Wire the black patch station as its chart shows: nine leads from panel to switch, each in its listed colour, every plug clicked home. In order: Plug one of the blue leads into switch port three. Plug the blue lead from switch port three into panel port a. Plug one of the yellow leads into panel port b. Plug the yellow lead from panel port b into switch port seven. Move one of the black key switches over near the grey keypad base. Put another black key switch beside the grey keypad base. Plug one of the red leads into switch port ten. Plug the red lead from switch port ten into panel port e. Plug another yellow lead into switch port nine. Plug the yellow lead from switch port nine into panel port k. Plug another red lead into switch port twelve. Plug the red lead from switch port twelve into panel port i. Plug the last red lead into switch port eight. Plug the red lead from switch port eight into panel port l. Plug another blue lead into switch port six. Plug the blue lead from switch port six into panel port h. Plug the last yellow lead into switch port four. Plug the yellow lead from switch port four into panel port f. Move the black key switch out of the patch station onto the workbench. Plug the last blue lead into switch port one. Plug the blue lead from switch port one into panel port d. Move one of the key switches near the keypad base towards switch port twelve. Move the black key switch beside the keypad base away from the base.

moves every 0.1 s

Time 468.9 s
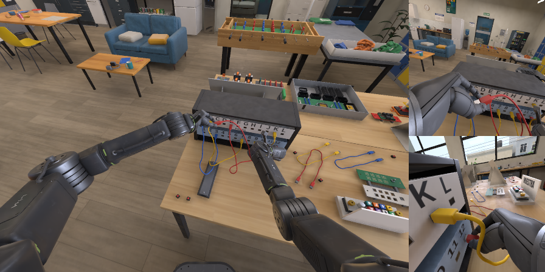C549 R594663375527566570593500464003t510529605i513551606m506537555r492536548l482535544e563615280 L512611366576564513517500402003t515472604i515451605m505462553r491464547l482465543e420588296 E500548

R500500498i501492498m499500503r500499503l500499502
Rt502506499m499499503r500499503l500499502
Ri501493498l501500502
Rm500500502r500500502
Rl500500501
Rm500500501l500500501
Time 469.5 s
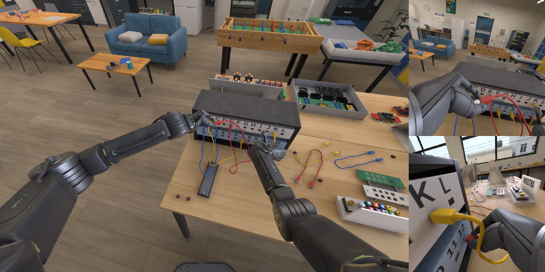C549 R594663374527566570593500464003t511528606i513550607m505537559r492534553l482534547e563615280 L512610366576564513517500402003t515472604i515451605m505462553r491464547l482465543e420588296 E500548

R501501498m500500501
R501501498500499500500r500500501
R500501497500498500500t502506498
R500501495501497500500
R500502494501496499500
R500503491502494499500l500499501
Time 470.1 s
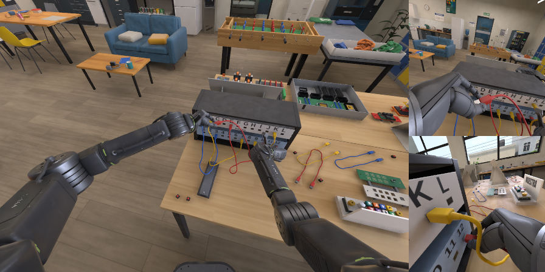C549 R594663373524565572595500467003t513527605i514550607m505537560r492534554l482534548e564616277 L512611366576564513517500402003t515472604i515451605m505462553r491464547l482465543e419588296 E500548

R499502490503493499500
R498503488503492499500
R498502488503492499500
R498502489503492499500
R499501492
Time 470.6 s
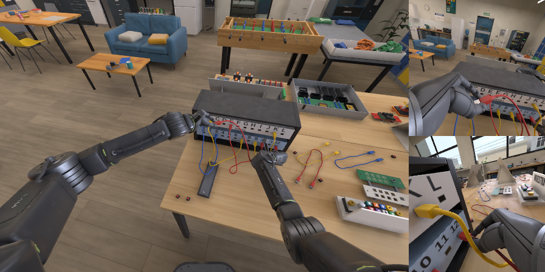C549 R593664370517562577598500478000t513530605i514547606m505537560r492534554l482533549e567621268 L512610366576564513517500402003t515472604i515451605m505462553r491464547l482465543e419588296 E500548

Rm500500501
hold
R500500498500499500500
hold
hold
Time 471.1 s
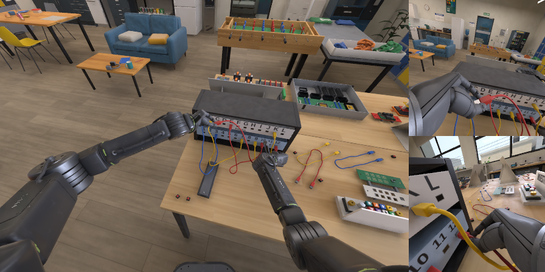C549 R593665369515561578598500481000t514530605i514547606m505537561r492534554l482533549e568622266 L512610366576564513517500402003t515472604i515451605m505462553r491464547l482465543e419588296 E500548

R500499498502495500500t499505499i500495499
R500499498504491499500t500510497i501491497m500500498r500500499l501501499
R501500500504490499500t500512496i502489496m500500497r500500498l501501498
R502500503503493499500t500513496i502488495
R502499506502496500500t500514495i502487495m500500497r500500498l500500498
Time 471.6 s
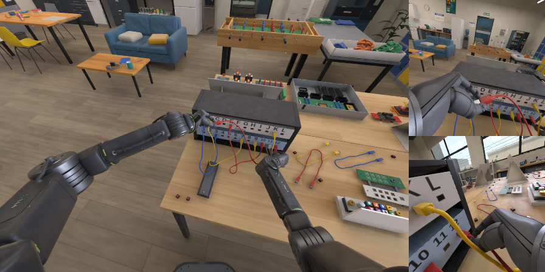C549 R593665370508558581600500491000t513531605i514546606m505537558r492534552l482534547e571622264 L512610366576564513517500402003t515472604i515451605m505462553r491464547l482465543e419588296 E500548

R501499508t500512496i502488496r500500498l500500498
R501499511t501513495i502487495m500500497r500500498
R500499512r500500498l500501498
R500499513m500500498r500500498
R500499513m500500498r500501498l500501498
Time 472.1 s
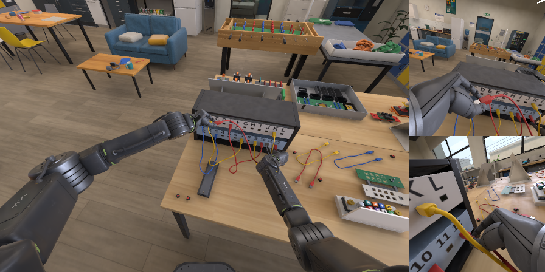C548 R594665373507558581600500492000t512531604i514546606m505537555r492534549l482534544e571621267 L512610367576564513517500401003t515472604i515451605m505462553r491464547l482465543e420588297 E500548

R501499515
R501500517
R501500517
Rm500501499r499501499 Lt501485495
R500500517
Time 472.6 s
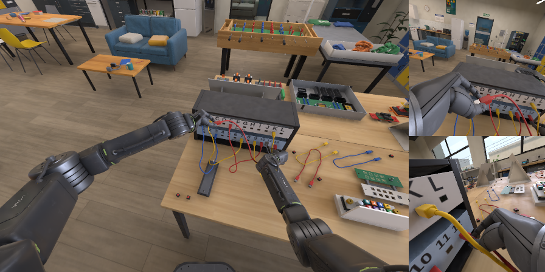C548 R594665375507558581600500491000t512530605i514544605m505537553r492535548l482535543e571621271 L512610367576564514517500402003t514472604i515451605m505462553r491464547l482465543e420588299 E500548

hold
hold
R499499511 L504510501499505502500
R499499506 L508517496499511504500
R499499502 L512524490499517506500t503485495
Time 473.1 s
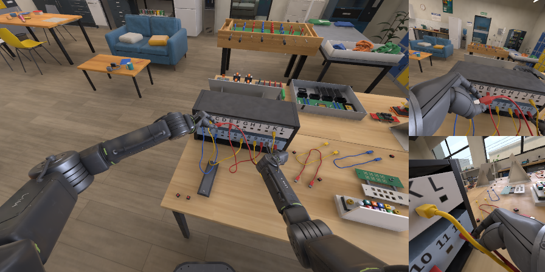C548 R594665374507558581600500491000t512530604i514544605m505538553r491536547l482535543e571621269 L513612366575566509512500401003t513472604i515451605m505462553r491464547l482465543e420587299 E500548

R498499499i502489496 L513527484500521506500
R498499499t502509497i501494497m500500502r500500501l500500501 L516532478500526508500
R498498499t501500499i500504499m500499506r501497503l501499504 L519536473501529509500e510480514
R499496497t500493500i499510500r501498507l500499504 L521538470502531509500
R499494494t500491500i499510500m500499507l501498505 L520538470503532509500
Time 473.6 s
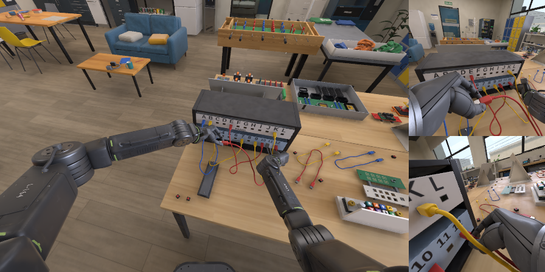C549 R594664371506558582600500492001t513529604i513549605m505537558r492534551l482534546e571622264 L521627353565574482473500404003t514472604i515451605m505462553r491464547l482465543e423581301 E500548

R499491488i499509501e507503488 L519536472504530508500
R499488483i499504500 L518533474505528508500
R499485477t500499500i500501500m500500501r500500501l500500501 L516528476504524507500
R498481473 L515525478504521505500
R497477467 L512520481503518504500
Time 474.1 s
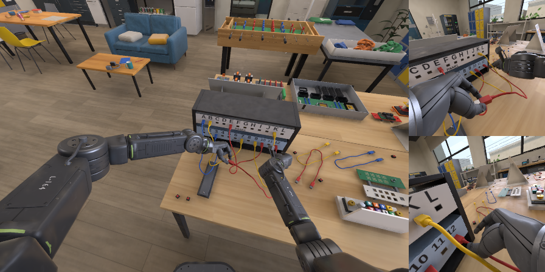C549 R593659364506558582600500492012t512522604i513557605m505537562r492534555l482533550e574624255 L528642342545582464438500422003t514472604i515451605m505462553r491464547l482465543e433582304 E500548

R494474464500498500500t500497500i500503500 L510517484503515503500
R481477464500491500500t500496500e514503462 L506510489502510502500
R466480467499483500500i500503500e517500462
R452483468499476500500e521496462 L500501497
R444482467498472499500e523493464
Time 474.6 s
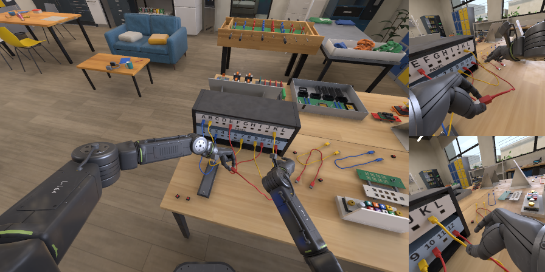C549 R583650349493559581600500509017t512519604i513560605m505537562r492534555l482533550e581625238 L531647338537584460427500431003t514472604i515451605m505462553r491464547l482465543e437586303 E500548

R440482466498470499500e525490468
R440482465498469499500e526488474
R443483467498470500500e525487481
R447484470498472500500e523487488 Lt503485495
R454486474499476499500e520488494
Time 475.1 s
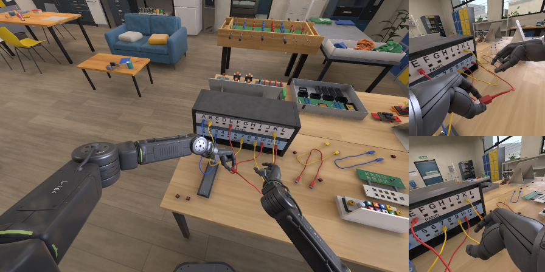C549 R557642335460561568587500550018t512518604i513560605m505537562r492534555l482533550e591620227 L531647339537584460427500431003t514472604i515451605m505462553r491464547l482465543e437586303 E500548

R460488478499479499500
R466490481499483499500
R472492484499485500500
R482495490 L499499499
R491497495500495500500
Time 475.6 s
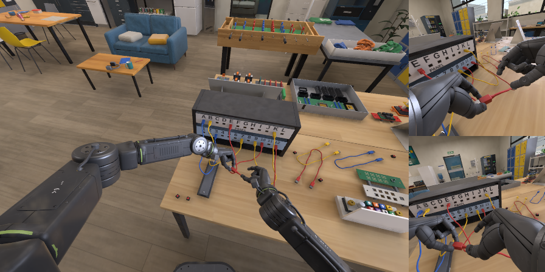C549 R543638327446563556572500570018t512518604i513560605m505537562r492534555l482533550e596617226 L531647339537584461427500431003t515472604i515451605m505462553r491464547l482465543e437586303 E500548

hold
hold
hold
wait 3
L498499499
hold
